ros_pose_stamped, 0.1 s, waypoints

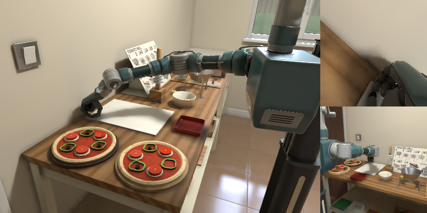R 756 -105 11, 1 0 -100, 100 -1 1, 3, tips 18 33 106, 19 58 107, 7 43 71, -9 40 63, -21 39 56. Base. Camera 257 728 507, 18 -89 -42, -97 -22 4
pose: {position: {x: 0.7561, y: -0.1046, z: 0.0106}, orientation: {x: 0.709, y: 0.705, z: 0.004, w: 0.002}}
gripper: {position: 0.0026}
thumb: {thumb_x: 0.0176, thumb_y: 0.0329, thumb_z: 0.1065}
index: {index_x: 0.0187, index_y: 0.0578, index_z: 0.1074}
middle: {middle_x: 0.0067, middle_y: 0.0432, middle_z: 0.0706}
ring: {ring_x: -0.0095, ring_y: 0.0400, ring_z: 0.0626}
little: {little_x: -0.0209, little_y: 0.0394, little_z: 0.0564}
base: {forward: 0.0000, left: 0.0000, turn_left: 0.000}

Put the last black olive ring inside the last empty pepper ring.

pose: {position: {x: 0.7561, y: -0.1046, z: 0.0103}, orientation: {x: 0.708, y: 0.707, z: 0.003, w: 0.002}}
gripper: {position: 0.0000}
thumb: {thumb_x: 0.0175, thumb_y: 0.0349, thumb_z: 0.1052}
index: {index_x: 0.0184, index_y: 0.0550, index_z: 0.1062}
middle: {middle_x: 0.0067, middle_y: 0.0432, middle_z: 0.0683}
ring: {ring_x: -0.0095, ring_y: 0.0401, ring_z: 0.0601}
little: {little_x: -0.0209, little_y: 0.0394, little_z: 0.0548}
base: {forward: 0.0000, left: -0.0002, turn_left: 0.000}
